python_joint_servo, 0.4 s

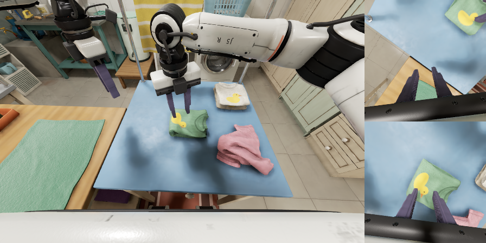R joints 98 8 -88 85 -86 97 59, 451 7 895, 4 -7 -100, 32 -94 8, 42. L joints 119 43 -110 89 -69 91 -4, 494 248 955, 0 0 -100, -73 -69 0, 36. Torso joints 266. Base. Head 0 52. Camera 145 0 1227, 61 0 -79, 0 -100 0
right.servo_j([1.707, 0.133, -1.543, 1.483, -1.496, 1.692, 1.024])
right.gripper.move(0.042)
left.servo_j([2.085, 0.748, -1.924, 1.561, -1.201, 1.590, -0.065])
left.gripper.move(0.036)
torso.move(0.266)
base.move(0.000, 0.000, 0.000)
head.move(0.001, 0.909)

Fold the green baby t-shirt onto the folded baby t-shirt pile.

right.servo_j([1.694, 0.010, -1.579, 1.308, -1.495, 1.711, 1.212])
left.servo_j([2.089, 0.777, -1.918, 1.592, -1.208, 1.597, -0.118])
